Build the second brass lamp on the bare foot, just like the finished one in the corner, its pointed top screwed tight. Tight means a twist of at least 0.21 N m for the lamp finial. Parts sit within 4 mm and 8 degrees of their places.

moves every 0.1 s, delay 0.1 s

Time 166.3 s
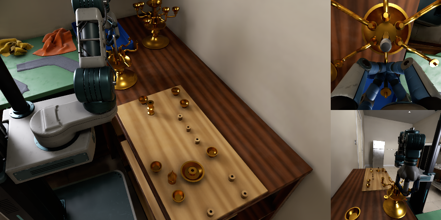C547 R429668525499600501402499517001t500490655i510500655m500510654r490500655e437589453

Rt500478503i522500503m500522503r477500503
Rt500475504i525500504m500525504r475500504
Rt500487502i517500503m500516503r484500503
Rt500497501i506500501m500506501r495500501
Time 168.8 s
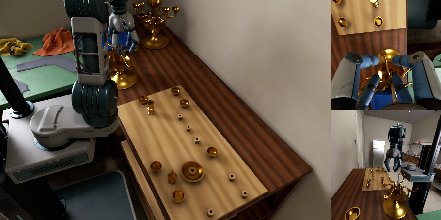C547 R458654482499600501410499544046t500468658i533500657m500533657r467500657e449572412

R528524459500507500500
R528524459499506500500
R527525459499506500500
R526526460500506499500
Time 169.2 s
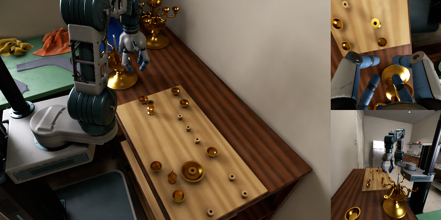C547 R469664464499600500415499552046t500468658i533500657m500533657r467500657e451571400

R525529461500506499500e504504481
R524532464499506500500
R520534470499506500500
R514533479500505499500
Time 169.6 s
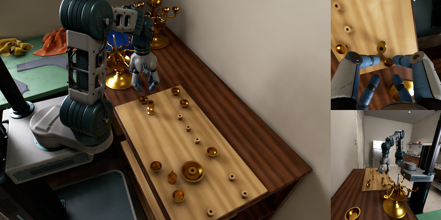C547 R480680448499600500420500560046t500468658i533500657m500533657r467500657e453573395

R508527487500503499500
R504520493500502500500
R502513498
hold
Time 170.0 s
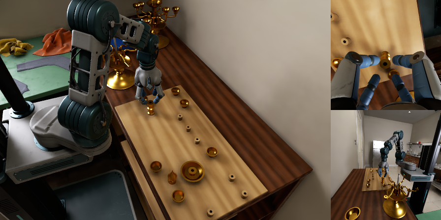C547 R482687446500600500422500562046t500468658i533500657m500533657r467500657e456575398

R500501499
hold
R500500500
R500501501
R500506501
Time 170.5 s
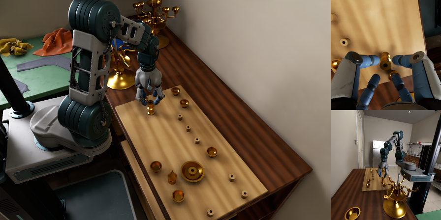C547 R482688446500600500422500562046t500468658i533500657m500533657r467500657e456575398

R501513500
R501520500
R501523500
R500519500
